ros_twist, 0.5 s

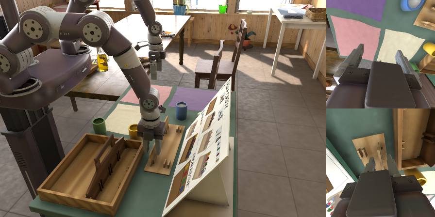R 489 -117 912, 0 0 -100, -100 5 0, 36. L 409 301 1048, 0 0 -100, 0 -100 0, 94. Base. Camera 695 -816 1538, -19 83 -52, 98 21 -2

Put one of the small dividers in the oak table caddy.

right_twist: {linear: {x: 0.000, y: 0.001, z: -0.001}, angular: {x: 0.00, y: 0.00, z: 0.00}}
right_gripper: {position: 0.000}
left_twist: {linear: {x: 0.000, y: 0.000, z: 0.000}, angular: {x: 0.00, y: 0.00, z: 0.00}}
left_gripper: {position: 0.094}
cmd_vel: {linear: {x: 0.000, y: 0.000}, angular: {z: 0.000}}
